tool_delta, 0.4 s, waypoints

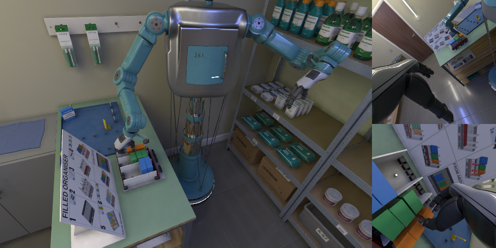R -248 761 710, 8 89 44, -87 28 -40, 32, tips 15 23 125, 21 70 125, 4 70 126. L 495 435 723, 0 100 0, 84 0 55, 96, tips 15 12 123, 21 -106 124, 4 -106 125. Base. Camera 857, 4 63 77, 100 -6 0

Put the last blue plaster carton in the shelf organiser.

R494495485500500501500t500501500i500500500m500500500 L500500500500499500500t500500500i500500500m500500500 B500500500
